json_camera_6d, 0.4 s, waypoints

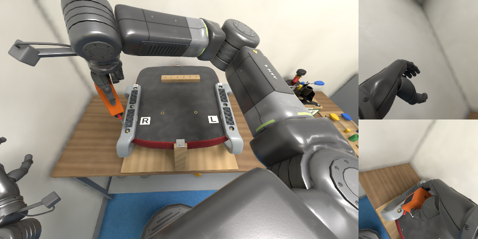R -201 -71 411, -4 67 74, -49 -66 57, 36, tips 16 20 124, 24 71 125, 6 72 125, -10 43 56, -22 41 51. L -464 87 394, -40 -49 78, 35 71 62, 60, tips 15 -9 124, 21 -84 125, 4 -84 125, -13 -85 121, -28 -87 109. Base. Head -29 50. Camera 712, 0 -64 -77
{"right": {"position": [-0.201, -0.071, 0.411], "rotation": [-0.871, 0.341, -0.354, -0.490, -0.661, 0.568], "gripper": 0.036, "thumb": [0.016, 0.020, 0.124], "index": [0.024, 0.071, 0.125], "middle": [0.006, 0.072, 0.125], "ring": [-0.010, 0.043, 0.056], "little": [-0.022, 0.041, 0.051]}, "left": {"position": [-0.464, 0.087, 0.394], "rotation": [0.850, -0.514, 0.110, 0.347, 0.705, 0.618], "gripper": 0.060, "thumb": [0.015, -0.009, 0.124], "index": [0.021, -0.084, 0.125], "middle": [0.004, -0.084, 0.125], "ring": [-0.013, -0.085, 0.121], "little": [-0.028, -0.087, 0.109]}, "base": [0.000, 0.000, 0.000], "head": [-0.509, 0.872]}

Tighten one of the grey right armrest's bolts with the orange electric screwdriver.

{"right": {"position": [-0.200, -0.070, 0.410], "rotation": [-0.867, 0.351, -0.354, -0.497, -0.660, 0.563], "gripper": 0.021, "thumb": [0.019, 0.053, 0.114], "index": [0.023, 0.055, 0.121], "middle": [0.005, 0.056, 0.119], "ring": [-0.010, 0.043, 0.055], "little": [-0.021, 0.042, 0.051]}, "left": {"position": [-0.464, 0.087, 0.394], "rotation": [0.851, -0.513, 0.110, 0.344, 0.704, 0.621], "gripper": 0.060, "thumb": [0.016, -0.010, 0.124], "index": [0.021, -0.084, 0.125], "middle": [0.004, -0.085, 0.125], "ring": [-0.013, -0.085, 0.121], "little": [-0.028, -0.086, 0.109]}, "base": [0.000, 0.000, 0.000], "head": [-0.510, 0.872]}
